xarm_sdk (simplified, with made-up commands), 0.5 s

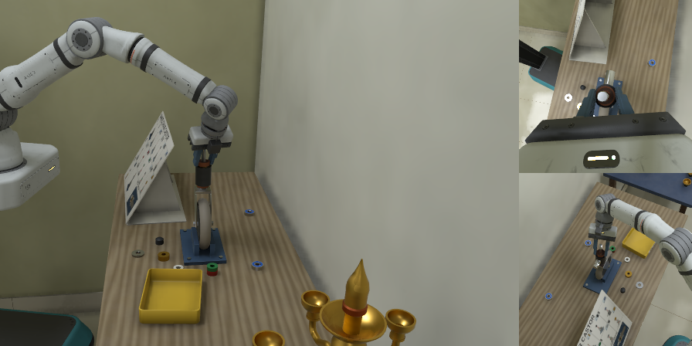R 675 -5 269, -25 43 -87, 86 50 0, 35. Camera 893 -1371 767, -4 93 -36, 100 7 6
arm.set_servo_cartesian([674.7, -4.7, 269.5, 179.7, -29.9, 120.3])
arm.set_gripper_position(273)

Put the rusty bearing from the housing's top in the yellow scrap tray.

arm.set_servo_cartesian([674.7, -5.0, 278.1, 179.6, -29.8, 120.2])
arm.set_gripper_position(0)
